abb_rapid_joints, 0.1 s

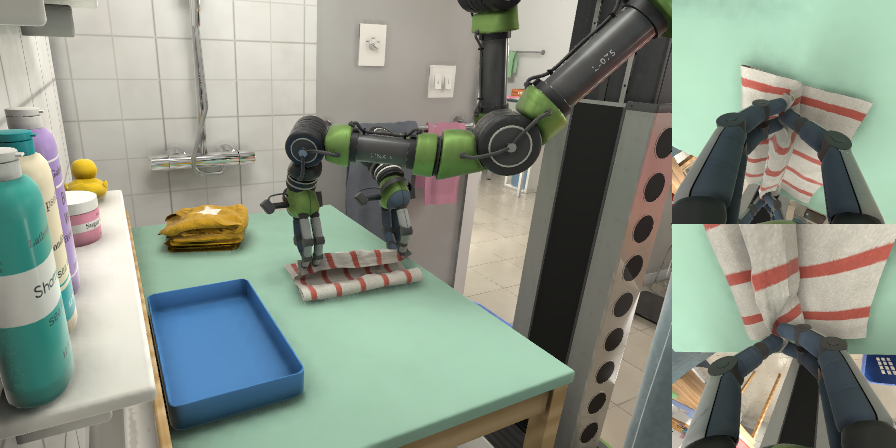R joints -1 -17 116 58 -89 104, 364 -80 851, 0 33 -95, -15 -93 -32, 0, tips 0 -10 144, 12 1 145, -12 3 145. L joints -33 33 60 17 -82 123, 568 -95 851, 0 33 -95, 1 -95 -33, 0, tips 0 5 145, 12 -6 146, -12 -6 146. Torso joints 653. Base. Camera 890 697 1238, -41 -85 -34, -91 42 3
T_ROB_R: MoveAbsJ [-0.6,-16.7,115.5,58.1,-88.5,104.5], vmax, fine, tool0;
T_ROB_R: g_MoveTo 0.0;
T_ROB_R: Set_thumb [0.0,-10.0,143.5];
T_ROB_R: Set_index [11.5,1.3,145.2];
T_ROB_R: Set_middle [-11.5,2.6,145.3];
T_ROB_L: MoveAbsJ [-33.5,33.5,60.1,17.3,-81.6,123.4], vmax, fine, tool0;
T_ROB_L: g_MoveTo 0.0;
T_ROB_L: Set_thumb [0.0,4.7,144.7];
T_ROB_L: Set_index [11.5,-5.8,146.4];
T_ROB_L: Set_middle [-11.5,-5.6,145.8];
Set_torso [652.9];
Set_base [0.0,0.0,0.0];

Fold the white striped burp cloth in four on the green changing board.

T_ROB_R: MoveAbsJ [0.4,-17.0,113.5,57.5,-88.1,101.8], vmax, fine, tool0;
T_ROB_R: Set_thumb [0.0,17.5,126.5];
T_ROB_R: Set_index [11.5,-19.7,132.7];
T_ROB_R: Set_middle [-11.5,-19.8,132.2];
T_ROB_L: MoveAbsJ [-33.8,34.1,56.4,18.1,-78.0,122.6], vmax, fine, tool0;
T_ROB_L: Set_thumb [0.0,-25.0,124.7];
T_ROB_L: Set_index [11.5,18.7,133.0];
T_ROB_L: Set_middle [-11.5,17.4,132.8];
Set_base [0.1,-0.1,0.0];
